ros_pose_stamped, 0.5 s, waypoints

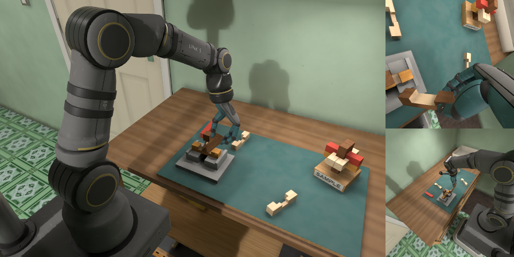R 414 -109 997, -33 35 -88, 24 -87 -44, 18, tips 11 24 104, 17 54 106, 3 55 106. Base. Camera -135 -377 1462, 68 44 -58, 52 -85 -4
pose: {position: {x: 0.4137, y: -0.1085, z: 0.9966}, orientation: {x: -0.956, y: -0.156, z: 0.138, w: 0.205}}
gripper: {position: 0.0177}
thumb: {thumb_x: 0.0106, thumb_y: 0.0242, thumb_z: 0.1042}
index: {index_x: 0.0172, index_y: 0.0538, index_z: 0.1058}
middle: {middle_x: 0.0035, middle_y: 0.0550, middle_z: 0.1059}
base: {forward: 0.0000, left: 0.0000, turn_left: 0.000}

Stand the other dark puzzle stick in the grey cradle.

pose: {position: {x: 0.4333, y: -0.0588, z: 0.9779}, orientation: {x: -0.955, y: -0.052, z: 0.276, w: 0.094}}
gripper: {position: 0.0029}
thumb: {thumb_x: 0.0129, thumb_y: 0.0477, thumb_z: 0.0954}
index: {index_x: 0.0168, index_y: 0.0403, index_z: 0.1015}
middle: {middle_x: 0.0037, middle_y: 0.0455, middle_z: 0.1017}
